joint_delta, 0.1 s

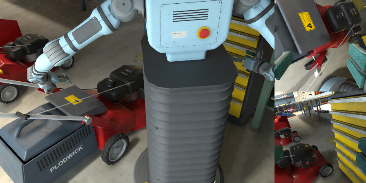R joints -38 39 86 -1 41 -138, 300 -335 797, 92 38 -12, 35 -91 -21, 120. L joints -30 62 49 -34 45 -63, 232 590 729, 61 -17 -77, 29 -87 41, 96. Torso joints 327. Camera -877 181 1550, 78 1 -63, -4 -100 -6

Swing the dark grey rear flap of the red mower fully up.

R500500499500501500500 L609502483301547712500
